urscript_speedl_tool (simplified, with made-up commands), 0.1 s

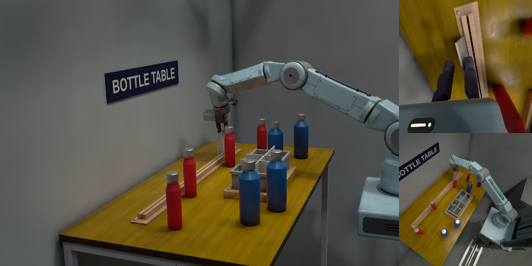R 88 413 1885, 13 94 30, 92 0 -40, 19. Base. Camera 515, -1 22 98, 100 4 0

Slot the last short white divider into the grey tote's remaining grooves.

speedl(in_tool([-0.014, -0.008, 0.041, 0.00, 0.00, 0.00]), a=5)
rq_move(188)
set_base([0.000, 0.000, 0.00])
